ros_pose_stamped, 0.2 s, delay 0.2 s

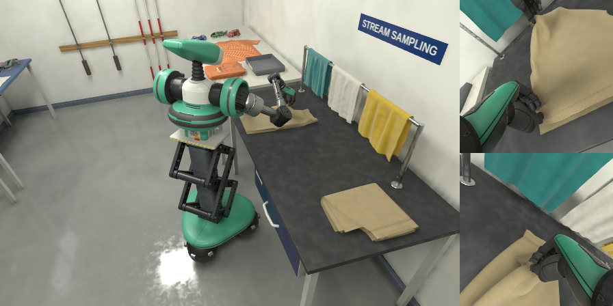R 562 -336 895, 0 0 -100, 47 -89 0, 0, tips 14 39 124, 22 52 126, 1 51 125, -13 47 122, -28 49 109. L 490 -37 819, 0 1 -100, -65 76 1, 12, tips 16 -35 122, 21 -62 124, 4 -61 124, -13 -59 122, -28 -61 109. Base. Camera -1095 -776 1830, 69 38 -62, 44 -90 -7
right_pose: {position: {x: 0.5621, y: -0.3365, z: 0.8952}, orientation: {x: 0.971, y: 0.240, z: 0.000, w: 0.001}}
right_gripper: {position: 0.0000}
right_thumb: {thumb_x: 0.0137, thumb_y: 0.0387, thumb_z: 0.1240}
right_index: {index_x: 0.0219, index_y: 0.0518, index_z: 0.1261}
right_middle: {middle_x: 0.0014, middle_y: 0.0509, middle_z: 0.1250}
right_ring: {ring_x: -0.0129, ring_y: 0.0472, ring_z: 0.1216}
right_little: {little_x: -0.0276, little_y: 0.0490, little_z: 0.1094}
left_pose: {position: {x: 0.4903, y: -0.0367, z: 0.8189}, orientation: {x: -0.347, y: 0.938, z: 0.006, w: 0.004}}
left_gripper: {position: 0.0116}
left_thumb: {thumb_x: 0.0158, thumb_y: -0.0348, thumb_z: 0.1224}
left_index: {index_x: 0.0208, index_y: -0.0617, index_z: 0.1242}
left_middle: {middle_x: 0.0042, middle_y: -0.0612, middle_z: 0.1244}
left_ring: {ring_x: -0.0128, ring_y: -0.0591, ring_z: 0.1219}
left_little: {little_x: -0.0277, little_y: -0.0610, little_z: 0.1092}
base: {forward: 0.0000, left: 0.0000, turn_left: 0.000}

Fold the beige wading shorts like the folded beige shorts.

right_pose: {position: {x: 0.5622, y: -0.3365, z: 0.8952}, orientation: {x: 0.971, y: 0.240, z: -0.001, w: 0.001}}
right_thumb: {thumb_x: 0.0205, thumb_y: 0.0790, thumb_z: 0.1010}
right_index: {index_x: 0.0181, index_y: 0.0267, index_z: 0.1130}
right_middle: {middle_x: 0.0047, middle_y: 0.0396, middle_z: 0.1187}
right_ring: {ring_x: -0.0127, ring_y: 0.0466, ring_z: 0.1214}
right_little: {little_x: -0.0277, little_y: 0.0494, little_z: 0.1094}
left_pose: {position: {x: 0.4905, y: -0.0366, z: 0.8203}, orientation: {x: -0.347, y: 0.938, z: 0.007, w: 0.004}}
left_gripper: {position: 0.0157}
left_thumb: {thumb_x: 0.0155, thumb_y: -0.0308, thumb_z: 0.1240}
left_index: {index_x: 0.0208, index_y: -0.0627, index_z: 0.1252}
left_middle: {middle_x: 0.0041, middle_y: -0.0601, middle_z: 0.1254}
left_ring: {ring_x: -0.0128, ring_y: -0.0569, ring_z: 0.1219}
left_little: {little_x: -0.0276, little_y: -0.0588, little_z: 0.1092}
base: {forward: 0.0003, left: 0.0000, turn_left: 0.000}
